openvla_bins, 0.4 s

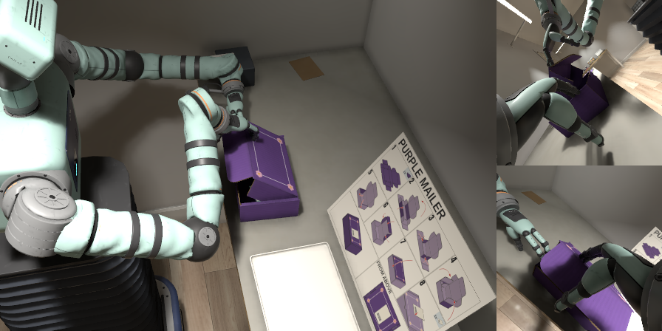R -37 -67 1317, -9 50 86, 96 -20 21, 81, tips 13 -11 103, 18 90 104, 4 91 105. L -30 -93 1484, 14 95 26, -19 -23 95, 81, tips 13 10 103, 18 -85 105, 3 -90 105. Base. Camera 1956, 0 -66 -75

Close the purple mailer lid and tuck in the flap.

132 128 130 127 127 131 251 128 132 129 128 122 129 128 128 128 128 128 128 128 128 128 222 128 128 128 128 128 128 128 128 129 128 128 128
